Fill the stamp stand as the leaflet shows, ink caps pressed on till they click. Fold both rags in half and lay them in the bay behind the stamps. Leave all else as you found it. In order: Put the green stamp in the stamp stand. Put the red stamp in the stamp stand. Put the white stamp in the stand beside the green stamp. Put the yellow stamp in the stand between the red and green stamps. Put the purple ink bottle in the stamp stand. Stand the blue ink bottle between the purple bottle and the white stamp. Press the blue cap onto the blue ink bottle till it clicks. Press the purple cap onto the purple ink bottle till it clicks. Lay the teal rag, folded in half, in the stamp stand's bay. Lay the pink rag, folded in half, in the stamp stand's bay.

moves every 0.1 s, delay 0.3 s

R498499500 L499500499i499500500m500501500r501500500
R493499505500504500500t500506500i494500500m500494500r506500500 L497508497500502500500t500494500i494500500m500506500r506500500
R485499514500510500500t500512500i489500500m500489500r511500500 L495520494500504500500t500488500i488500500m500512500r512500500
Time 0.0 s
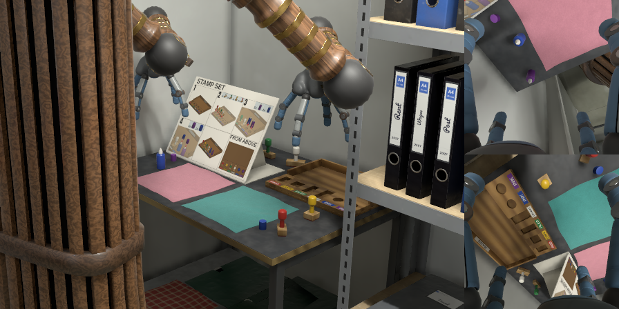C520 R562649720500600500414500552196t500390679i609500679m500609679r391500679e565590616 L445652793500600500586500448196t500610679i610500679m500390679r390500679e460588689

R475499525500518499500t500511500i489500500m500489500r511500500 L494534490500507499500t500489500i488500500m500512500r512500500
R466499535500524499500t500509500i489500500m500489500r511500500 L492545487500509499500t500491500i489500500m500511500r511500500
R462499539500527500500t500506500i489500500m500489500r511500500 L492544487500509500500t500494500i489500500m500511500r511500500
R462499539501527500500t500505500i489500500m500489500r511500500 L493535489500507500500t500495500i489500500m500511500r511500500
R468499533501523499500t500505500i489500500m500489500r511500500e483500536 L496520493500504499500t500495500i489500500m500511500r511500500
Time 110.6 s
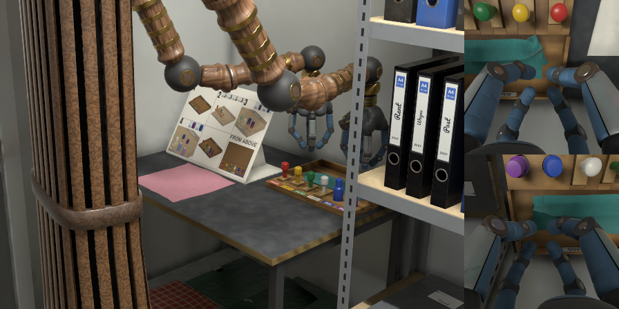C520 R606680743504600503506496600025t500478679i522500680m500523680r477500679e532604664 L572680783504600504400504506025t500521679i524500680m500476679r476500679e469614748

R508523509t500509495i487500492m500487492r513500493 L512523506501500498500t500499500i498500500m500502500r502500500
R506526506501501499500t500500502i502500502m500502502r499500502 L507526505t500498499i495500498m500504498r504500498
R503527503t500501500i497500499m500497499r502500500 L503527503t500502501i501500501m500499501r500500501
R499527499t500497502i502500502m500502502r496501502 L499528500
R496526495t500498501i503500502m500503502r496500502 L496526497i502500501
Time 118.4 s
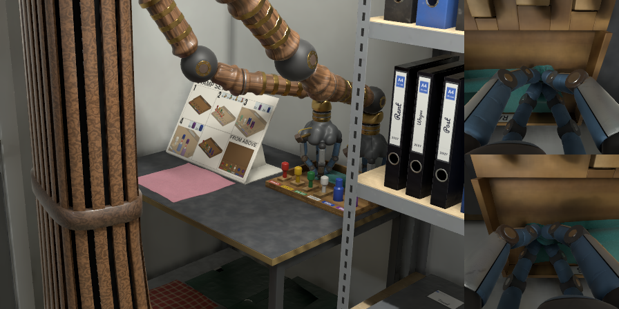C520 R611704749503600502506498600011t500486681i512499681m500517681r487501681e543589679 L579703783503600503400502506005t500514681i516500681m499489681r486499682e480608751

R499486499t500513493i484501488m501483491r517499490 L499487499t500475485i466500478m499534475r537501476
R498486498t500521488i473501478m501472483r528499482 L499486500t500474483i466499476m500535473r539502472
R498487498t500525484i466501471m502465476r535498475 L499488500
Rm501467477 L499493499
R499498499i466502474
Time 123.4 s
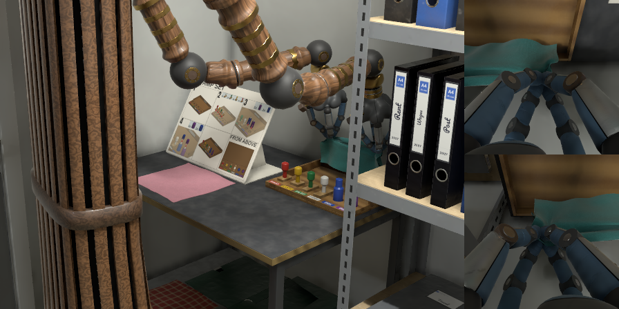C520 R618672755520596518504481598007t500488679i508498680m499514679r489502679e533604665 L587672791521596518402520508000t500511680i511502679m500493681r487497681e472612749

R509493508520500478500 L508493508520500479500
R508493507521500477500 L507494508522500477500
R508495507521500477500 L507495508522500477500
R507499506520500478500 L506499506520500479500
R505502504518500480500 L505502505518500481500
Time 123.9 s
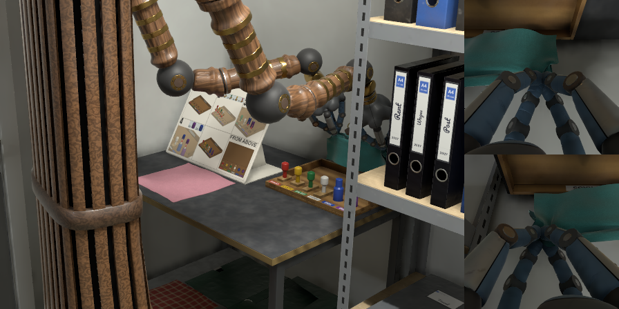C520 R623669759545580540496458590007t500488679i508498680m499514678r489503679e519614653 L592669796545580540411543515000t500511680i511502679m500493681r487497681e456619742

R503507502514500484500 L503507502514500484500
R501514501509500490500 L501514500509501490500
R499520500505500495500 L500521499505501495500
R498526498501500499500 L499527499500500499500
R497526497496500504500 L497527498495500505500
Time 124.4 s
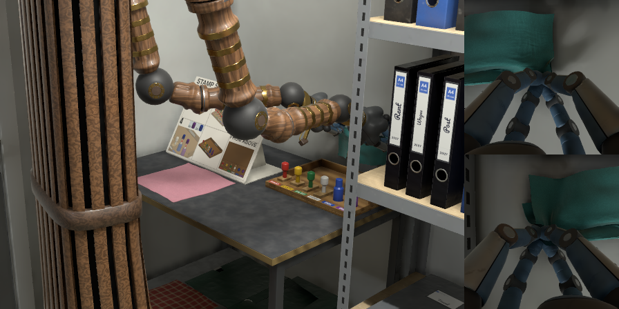C520 R627669763566547558478438575007t500488679i509498680m499514678r489503679e510618647 L596669799565547559428562530000t500511680i511502679m501493681r487497681e448621738

R496521495491500510500 L494521496491500510500
R494516494487500515500 L492516495487499514500
R491514493483500518500 L492513493484500518500
R490512492481500520500 L492512492481500520500
R488514489482500520500 L489515490481500520500
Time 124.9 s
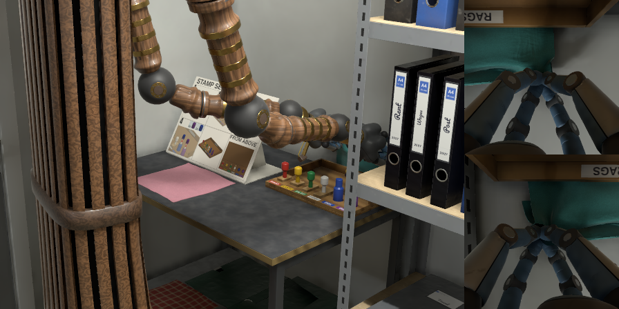C520 R627682762565551557480439577006t500488679i509498680m499514678r489503679e512617649 L595682798564551557426561529000t500511680i511502679m501493681r487497681e450621738

R486517487483499519500 L486517487483501519500
R483518485487499515500r533497476 L483518485487500515500
R482517484491500510500 L482518484491500510500
R480517482493500508500 L480516483493500508500
R480514481493500508500 L478515483493500507500
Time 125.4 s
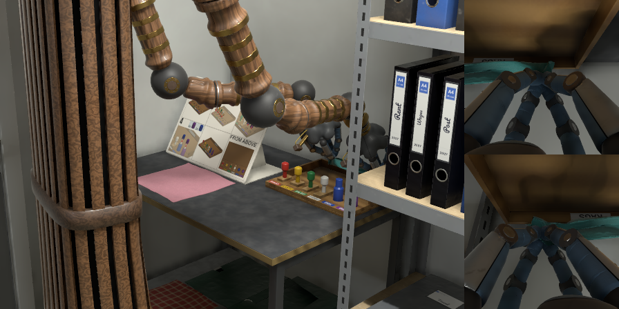C520 R620693756538586533499464593006t500488679i508498680m499514678r489503679e523611656 L588693792538586534407536512000t500511680i511502679m501493681r487497681e460618743

R482512481493500508500 L480513484493500507500
R484511482493500508500 L481510486493500508500
R489507487495500506500 L487506490495500506500
hold
hold
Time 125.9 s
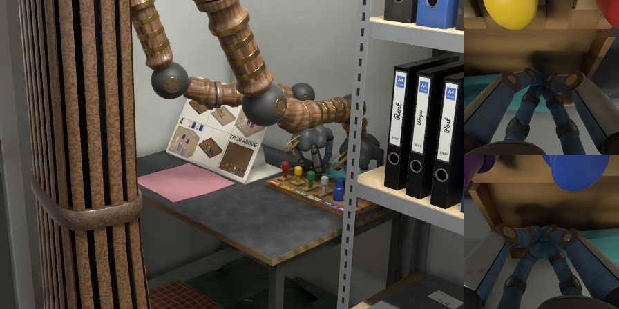C520 R609702746524595521503477597006t500488679i509498680m499514679r489503679e522612656 L576702782524595522403523509000t500511680i511502679m501493681r488497681e459618743

R499500499499500500500
hold
hold
R498501496497500504500 L496501499497500504500
R496502493493500508500 L493503497493500509500
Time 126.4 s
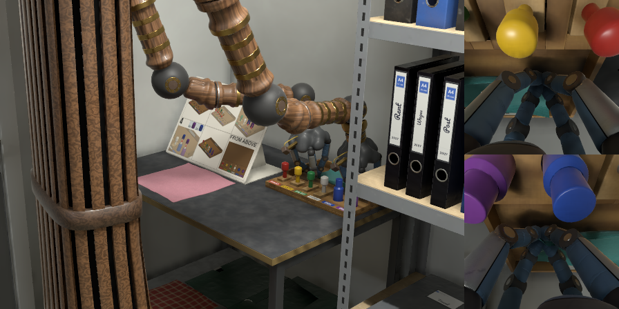C520 R607704744521596518504480598006t500488679i509498680m499514679r489503679e522612656 L574703780521596519402520508000t500511680i511502679m500493681r487497681e459618743

R495503493490500510500 L493503497490500511500m500536474
R495504493489500511500 L493503497490499511500
R495504494492500509500 L494503498493499508500
R496504495496500505500 L495503499497500504500
hold
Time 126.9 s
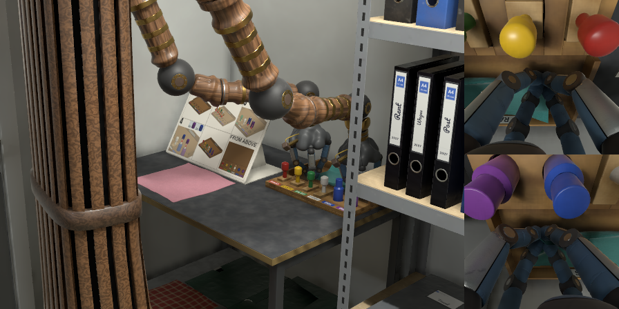C520 R605704742510599508506491599006t500488679i509499681m499514679r489504679e530606663 L572704779509599508401509506000t500510680i511502679m500493681r488497681e467615747

hold
hold
L498503500
Ri466501474 Lt500477484r537503473
R499504496t500513490i477501482m501479485r521496484 Lt500487490i478499484m500523482r525503482
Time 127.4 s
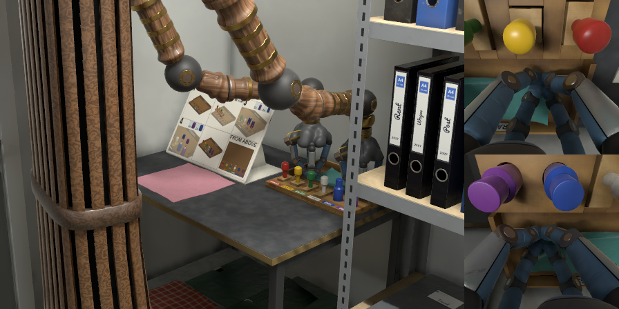C520 R604704741505600504506496600006t500489679i509499681m499514679r489504679e532604665 L571704778505600504400505506000t500510679i511501679m500493681r488497681e468614747

R499504495499500500500t500493497i503501494m501502496r496496495 L497503501500500502500t500508497i503499495m500496494r497502496
R500504495498500500500t500479500i525501499m501518499r480496501 L496503501501500502500t500522500i520498501m499476499r480502499
R500503496498500500500t500479501i528502500m501522501r473496502 L497500501501500502500t500523502i524498501m499471500r474500500
R501499495498500500500t500478502i529502501m500526503r470498503 L495498501501500502500t500520502i522499503r473500500
R501497493497500499500t500490501i513501501m500516502r485500501 L493497502501500503500t500511501m500485501r480501500
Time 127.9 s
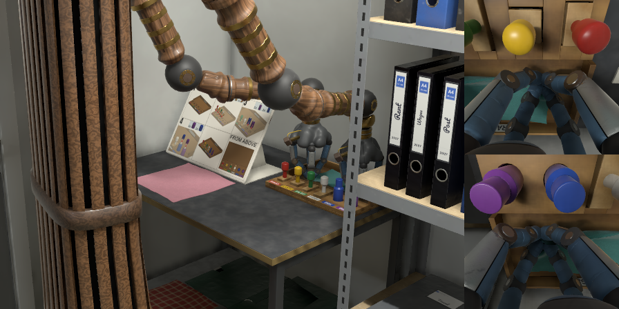C520 R604704740505600503506497600010t500485677i511498678m500515676r489503675e532604665 L570705778503600503400503506002t500513677i513502677m501492678r487500679e469614748

R501497491495500499500t500496500i507499501m500505501r495500500 L491497502502500504500t500505500r494500500
R500497489494500499500t500498501i504498502r501500501 L490497503502500506500i505502501m500497500r501500501
R501495487494500498500t500501500i500497500m500497499r503500499 L488495503502500506500i504502500
R501492487495500498500t500505499i494497498m500492497r508500497 L488491502502500505500t500504501i505503501r503500500
R500484491496500499500t500508497i490495496m500488495r511499495 L491482501r501502500
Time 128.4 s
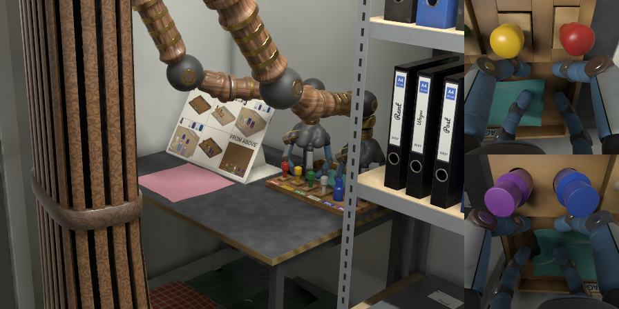C520 R605704737506600496506503600056t500465678i536503678m500540679r461500679e533603665 L567704780497600506400497506052t500535678i534498678m500463679r459500679e470613748

R501476497t500496501i503498502m500500501r498499502 L495472501i504503501
R502472501501500501500i506499503 L493463500498500499500t500501500i499500500
R501471503502501503500 L489459499495500497500t500499500r499500500
R493471500503501504500i503500501r497500501 L485464497494500496500
R484473496504500505500 L485472494495500496500
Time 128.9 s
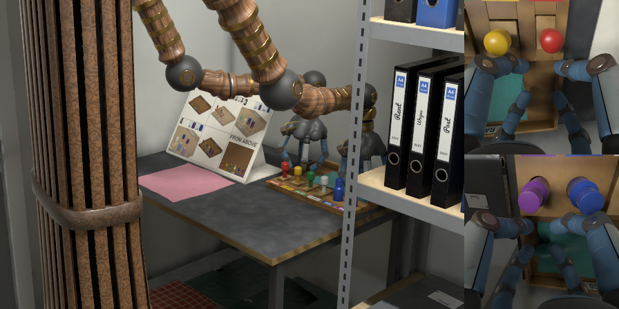C520 R606695733508599491506509599046t500467677i532500677m500532676r468500677e532605663 L563694781493599508400492506056t500538679i539501679m500463679r463500679e466615747

R481478493505499504500 L490484494497500497500
R483482494504499503500
R489491496502500503500
R496498499
hold
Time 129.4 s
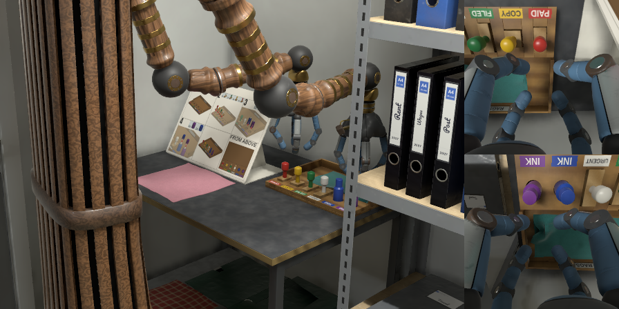C520 R600681732501600498506501600055t500463679i537500679m500537679r463500679e527610657 L557679780500600500400500506055t500537679i538501679m500463679r463500679e459618745

hold
hold
hold
R506502504499500498500t500504500i495500500m500496500r505500500
R513506509498500496500t500510500i490500500m500490500r511500500
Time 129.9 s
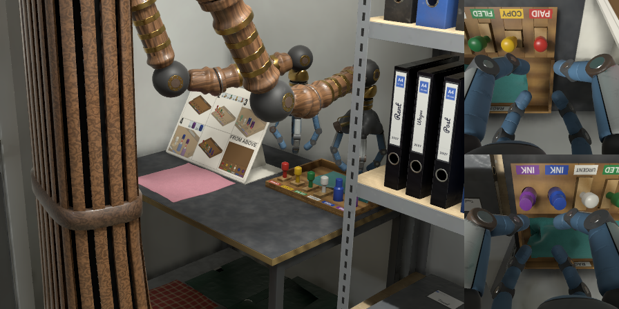C520 R599680732499600499506501600055t500463679i537500679m500537679r463500679e526610657 L557679780499600500400499506055t500537679i538500679m500463679r463500679e459618746

R514509511499500495500t500511500i488500500m500489500r512500500
R512512509499500496500t500512500i488500500m500488500r513500500
R509515506499500497500t500506500i494500500m500494500r502500499
R506518503500500497500t500506497i491500495m500491496r510500495
R503520500t500501500i497500500m500498500r503500500
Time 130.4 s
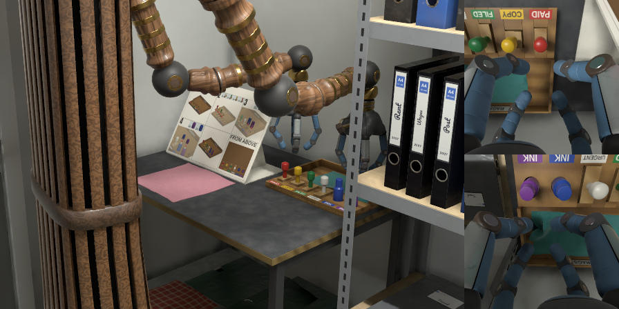C520 R604684736504600497506503600036t500472679i528500679m500528679r473500679e531606661 L557679780499600500400499506055t500537679i538500679m500463679r463500679e459618746

R501521499t500503501i496500501m500496501r503500501
R500521499501500499500t500501502i499500502m500499502r501500502
R500520500t500501500i497500499m500497499r503500499
R501519500t500510495i485500492m500485492r516500492
R502517500501500499500t500502500i499500500m500499500r501500500
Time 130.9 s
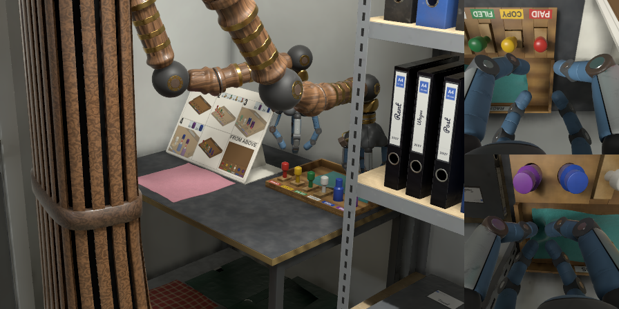C520 R607694737507600496506504600023t500478678i521500679m500521678r480500679e533604664 L557679780499600500400499506055t500537679i538500679m500463679r463500679e459618746

R502511501t500500501i503500502
R503504503502499498500
R506500506
R509499508502500498500
R511498510503500497500
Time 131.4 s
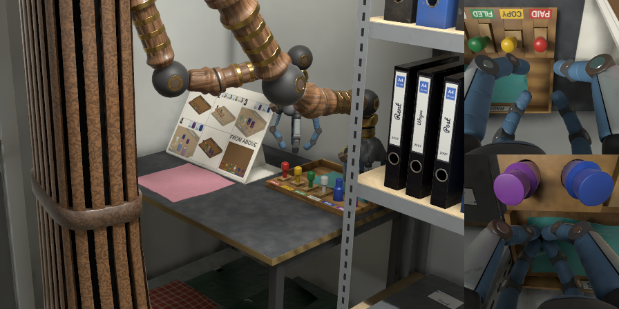C520 R608704738508600497506502600015t500482678i517500678m500517678r484500678e534602667 L557679780499600500400499506055t500537679i538500679m500463679r463500679e459618746

R510499510503500497500
R510498510503500496500
R510498509503500496500
R510498509503500497500
R509497508502500498500
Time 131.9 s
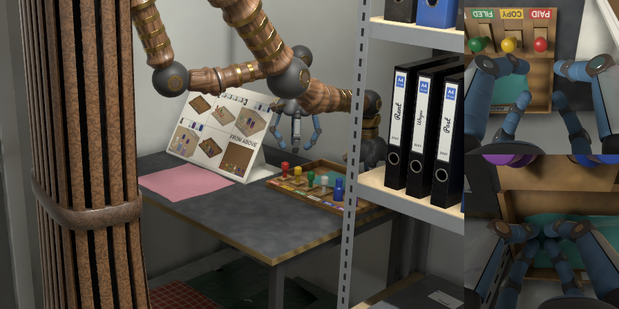C520 R615704743513599502506498600017t500481679i519500679m500518679r482500679e538598671 L557679780499600500400499506055t500537679i538500679m500463679r463500679e459618746

R507496506502500498500
R506492505
R503485504501500499500
R501477505
R498478503
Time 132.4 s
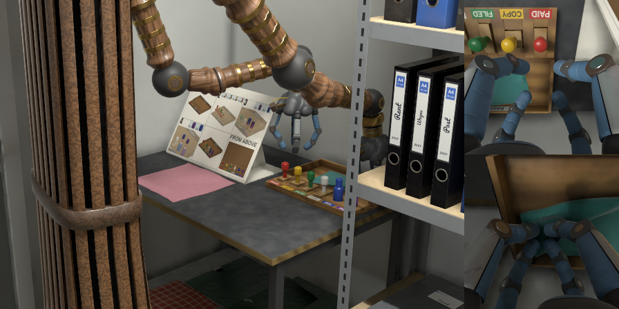C520 R620704748517598505505494600017t500481679i519500679m500518679r482500679e541594674 L557679780499600500400499506055t500537679i538500679m500463679r463500679e459618746

R497482501
R498490500
hold
hold
hold
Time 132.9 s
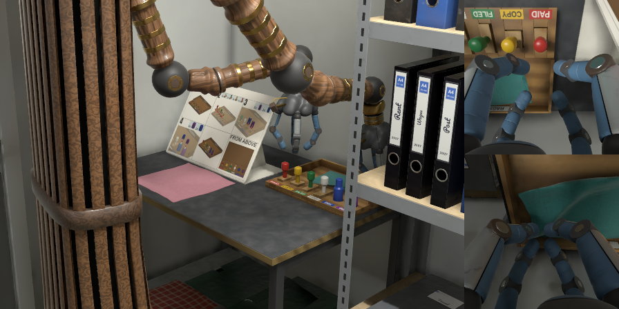C520 R621694751518598506505493600017t500481679i519500679m500518679r482500679e539596672 L557679780499600500400499506055t500537679i538500679m500463679r463500679e459618746

R494500495501500503500
R490502490500500506500
R487509487498500506500
R487515488497500505500
R490519491496500504500
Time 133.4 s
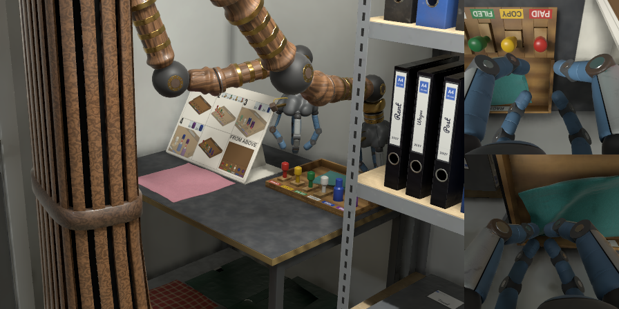C520 R620694750516598507506492600017t500481679i519500679m500518679r482500679e539597671 L557679780499600500400499506055t500537679i538500679m500463679r463500679e459618746

R495518495497500503500
R496514497498500502500
R496508497
R493502495
R489499492
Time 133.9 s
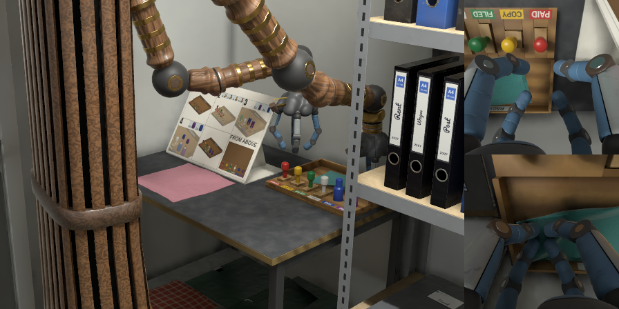C520 R614703745507600501506498600017t500481679i519500679m500518679r482500679e542592675 L557679780499600500400499506055t500537679i538500679m500463679r463500679e459618746

R487499490500500501500
R487500491499500501500
R488500493499500501500
R490499494
R494496495
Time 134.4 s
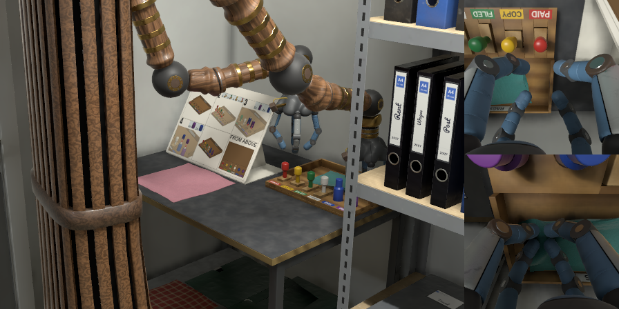C520 R610705743506600501506499600017t500482679i519500679m500518679r482500679e538597671 L557679780499600500400499506055t500537679i538500679m500463679r463500679e459618746

R497491497
R498481498
R499470499
R499462497
R497458494499500502500
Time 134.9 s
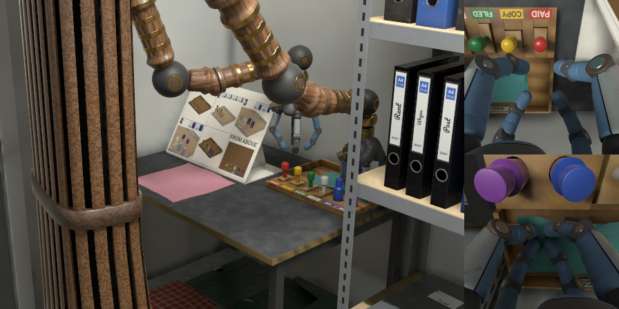C520 R606703740505600500506500600017t500482679i519500679m500518679r482500679e534602667 L557679780499600500400499506055t500537679i538500679m500463679r463500679e459618746

R492463489498500502500
R487472486498500502500
R484482484
R484489485
R490495490
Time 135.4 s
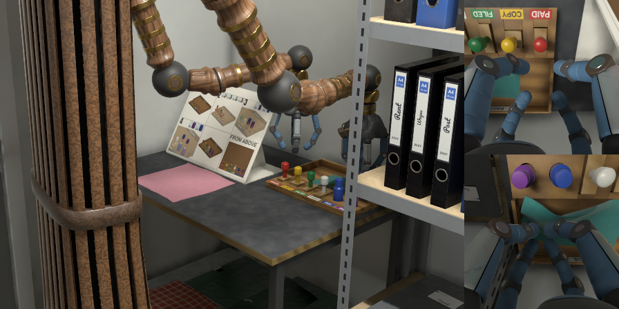C520 R604684738504600499506501600017t500482679i519500679m500518679r482500679e531606661 L557679780499600500400499506055t500537679i538500679m500463679r463500679e459618746

hold
R499500499
hold
hold
hold
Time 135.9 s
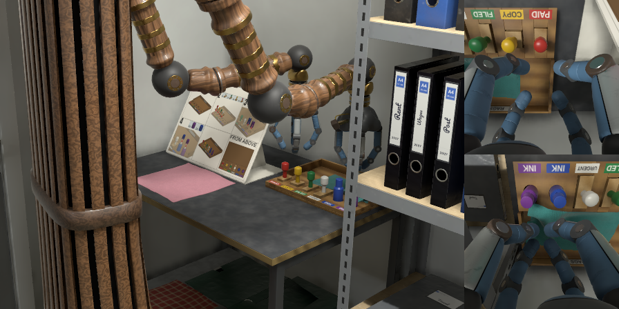C520 R598678732503600498506501600017t500482679i519500679m500518679r482500679e525610657 L557679780499600500400499506055t500537679i538500679m500463679r463500679e459618746

R498502509500501500500t500501499i497500499m500498499r502500499
R498505519501502501500t500507496i489500494m500489494r510500494
R499507523502503501500t500502500i497500499m500497499r502500499
R499509523502503500500t500507496i489500494m500490494r510500494
R498513521501502500500t500511493i483500489m500483489r517500490
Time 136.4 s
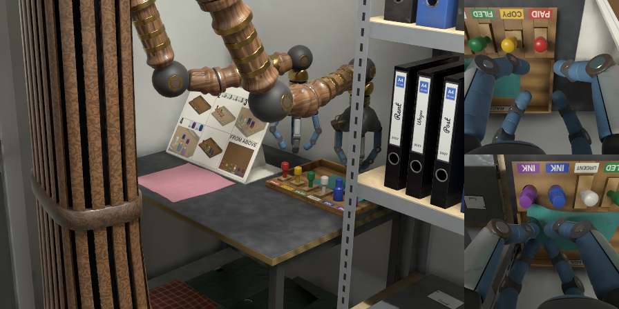C520 R598680735502600498507502600016t500482678i518500679m500517678r483500678e527608660 L557679779499600500400499506055t500537679i538500679m500463679r463500679e459618746

R498516517501502500500t500516490i477500485m500478485r522500486
R498520511t500511494i484501490m500484490r516500490
R498523506t500504498i493501496m500492496r507501496
R498524503501501500500t500497501i502500501m499502501r498500501
R498525501t500495503i507499504m499507504r493499504
